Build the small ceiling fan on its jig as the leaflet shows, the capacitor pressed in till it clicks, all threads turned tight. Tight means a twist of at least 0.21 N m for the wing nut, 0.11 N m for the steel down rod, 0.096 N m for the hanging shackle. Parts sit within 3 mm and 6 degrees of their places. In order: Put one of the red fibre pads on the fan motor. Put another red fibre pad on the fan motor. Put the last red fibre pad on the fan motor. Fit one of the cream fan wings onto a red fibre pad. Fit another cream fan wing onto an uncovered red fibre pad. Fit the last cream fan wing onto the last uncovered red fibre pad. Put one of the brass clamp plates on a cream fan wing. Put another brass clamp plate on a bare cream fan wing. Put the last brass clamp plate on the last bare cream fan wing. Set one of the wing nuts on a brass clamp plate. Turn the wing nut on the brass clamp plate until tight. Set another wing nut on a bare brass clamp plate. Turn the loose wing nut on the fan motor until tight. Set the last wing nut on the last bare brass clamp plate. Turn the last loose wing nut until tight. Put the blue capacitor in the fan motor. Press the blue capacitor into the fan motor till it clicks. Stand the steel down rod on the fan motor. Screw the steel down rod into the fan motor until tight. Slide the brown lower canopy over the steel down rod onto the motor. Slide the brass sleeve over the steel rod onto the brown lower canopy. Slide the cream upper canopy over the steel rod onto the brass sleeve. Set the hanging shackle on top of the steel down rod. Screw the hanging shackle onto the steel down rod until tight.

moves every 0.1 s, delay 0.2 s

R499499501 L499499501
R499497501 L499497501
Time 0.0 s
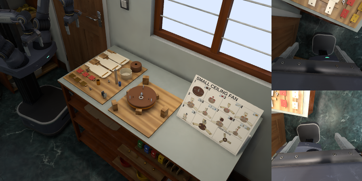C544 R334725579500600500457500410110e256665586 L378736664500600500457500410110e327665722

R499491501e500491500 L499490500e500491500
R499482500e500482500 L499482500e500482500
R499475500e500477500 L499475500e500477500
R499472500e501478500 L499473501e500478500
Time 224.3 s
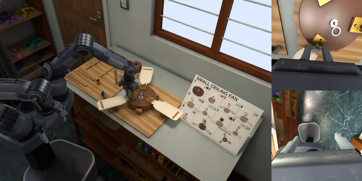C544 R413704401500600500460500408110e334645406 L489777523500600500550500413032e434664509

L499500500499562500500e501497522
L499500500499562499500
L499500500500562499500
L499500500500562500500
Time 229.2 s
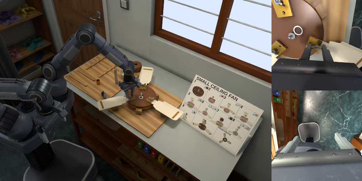C544 R413704401500600500460500408110e334645406 L489777522500600499411500454032e434662527

hold
L499500500
hold
hold
hold
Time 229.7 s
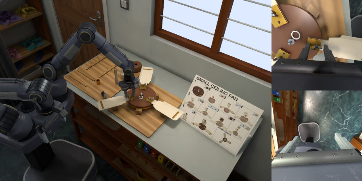C544 R413704401500600500460500408110e334645406 L489777523500600499408500460042e434662527

L499499500500475500500e500501488
L499499500500450500500
L499499500500439500500
L499499501500439500500
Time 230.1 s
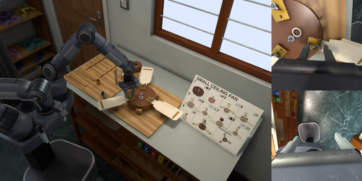C544 R413704401500600500460500408110e334645406 L489777523500600499427500431042e434662523

L499499500500437501500e500504474
L499499500500437501500
L499499500500437500500
L499500500500437500500
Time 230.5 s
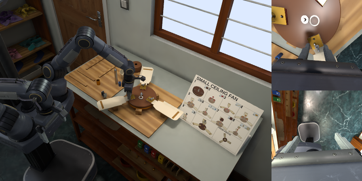C544 R413704401500600500460500408110e335645406 L489777523500600499519499402042e434663514

L499500500500439500500e500509474
L499500500500438500500
L499499500500438500500
L499499501500439500500
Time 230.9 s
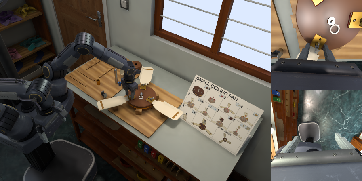C544 R413704401500600500460500408110e334645406 L489777522500600499589499454042e433666503

L499499501500438501500e501515474
L499500500500442501460
L500500500500464500460
L499499501500487499460
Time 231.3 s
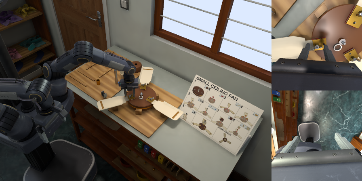C544 R413704401500600500460500408110e334645406 L489777522500600499594501535040e433672493

L499499501500498500467
L499499501500504500500
L499499501500525500500
L499499501500548499500
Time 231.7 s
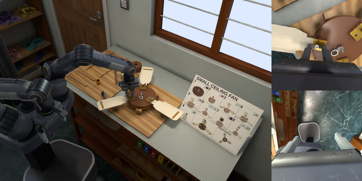C544 R413704401500600500460500408110e334645406 L489777522500600499592500538032e433672492

L499499501500560499500e500487522
L499499501500561499500
L499499501499562499500
L499499501499562499500
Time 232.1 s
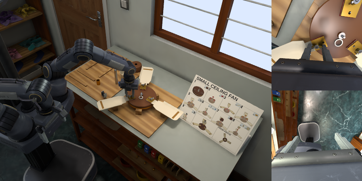C544 R413704401500600500460500408110e334645406 L489777522500600500588500453032e433668500

L499499501499562499500e501492523
L499499501500561499500
L499499501500562499500
L499499500499561499500
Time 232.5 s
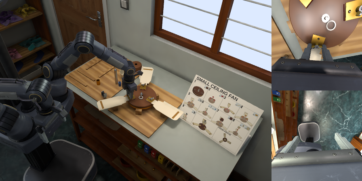C544 R413704401500600500460500408110e334645406 L489777523500600499529499404032e434664510

L499499500499563500500
L499499500500562500500
L499499500500562500500
L499499500499557500510
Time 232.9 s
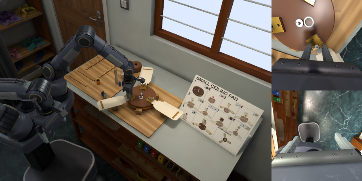C544 R413704401500600500460500408110e334645406 L489777523500600500435500424032e434662521

L499499500499537499500
L499499500500515499500
L499499500500504500500
hold
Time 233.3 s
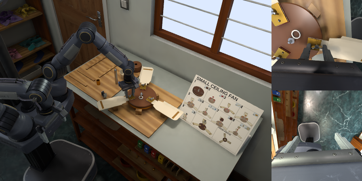C544 R413704401500600500460500408110e334645406 L489777523501600499409500460042e434662527

hold
L499499500
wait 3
L499499500500477500500e500501488
L499499500500455500500
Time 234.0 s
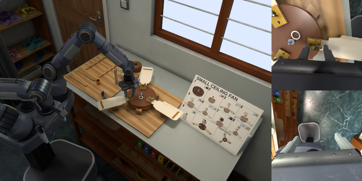C544 R413704401500600500460500408110e334645406 L489777523500600499408500460042e434662528

L499499500500444500500
L499499500500443501500
L499500500500443501500
L499500500500444500500e500504476
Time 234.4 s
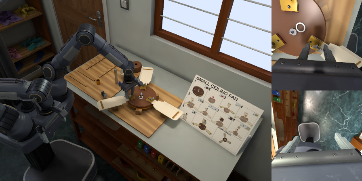C544 R413704401500600500460500408110e334645406 L489777523501600499448500415042e434662520

L499499501500445500500
L499499501500445500500
L499499500500445500500
L499499500500443500500
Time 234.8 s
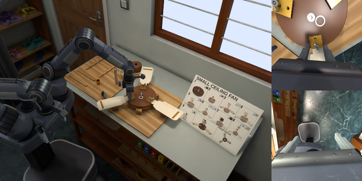C544 R413704401500600500460500408110e334645406 L489777523500600499535499406042e434664510

L499499500500444501500e500510476
L499500500500444501500
L499500500500445500500
L499499501500444500500
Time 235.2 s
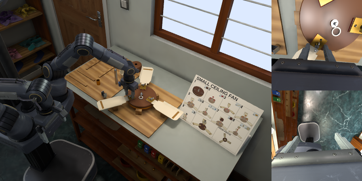C544 R413704401500600500460500408110e334645406 L489777522500600499593500462042e433668501

L499499501500443500500e500514477
L500500501500448500460
L499500500500466500460
L499499500500486500460
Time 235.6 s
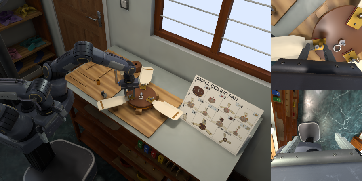C544 R413704401500600500460500408110e334645406 L489777523500600499595500531042e433673492

L499499501500499500464
hold
hold
L499499501500504500500
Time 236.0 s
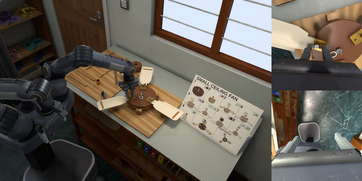C544 R413704401500600500460500408110e334645406 L489777523500600499587500550032e433673491

L499499501500523500500
L499499501500544500500
L499499501500555500500e501489519
L499499501500558499500
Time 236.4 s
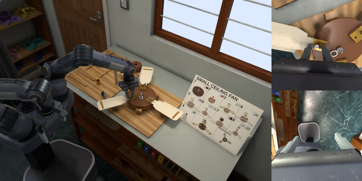C544 R413704401500600500460500408110e334645406 L489777523500600499598500520032e433671494

L499499501499557499500
L499499500499558499500
L499499500500557499500e501492521
L499499500500557499500
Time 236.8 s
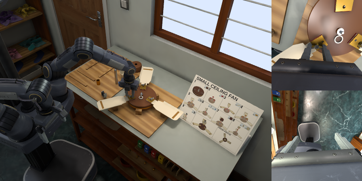C544 R413704401500600500460500408110e334645406 L489777523500600499586500449032e434666504

L499499500499558499500
L499499500499557500500
L499499500499558500500
L499499500499557499500e501497520
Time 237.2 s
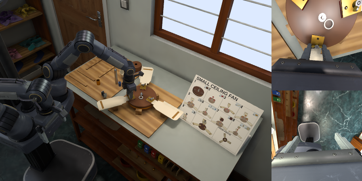C544 R413704401500600500460500408110e334645406 L489777523500600500511500401032e434663513

L499499500499557499500
L499499500499557500500
L499499500500547500500
L499499500500537500500
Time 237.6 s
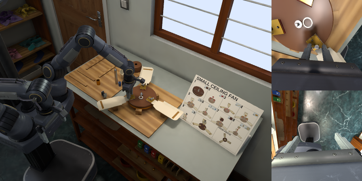C544 R413704401500600500460500408110e334645406 L489777523500600499435499424032e434662522

L499499500500526499500
L499499500500519499500
L499499500500510500500
hold
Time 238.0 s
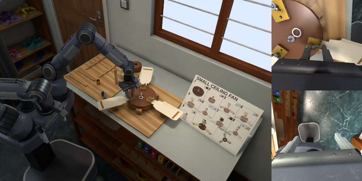C544 R413704401500600500460500408110e334645406 L489777523500600499411500455032e434662527

hold
hold
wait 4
L499499500500505499500
L499499500500509499500
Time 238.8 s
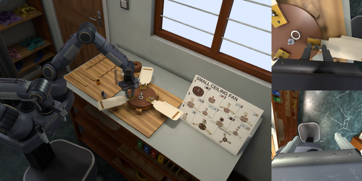C544 R413704401500600500460500408110e334645406 L489777523500600499408500460032e434662527

L499499500500508500500
hold
hold
L499499500500501500516
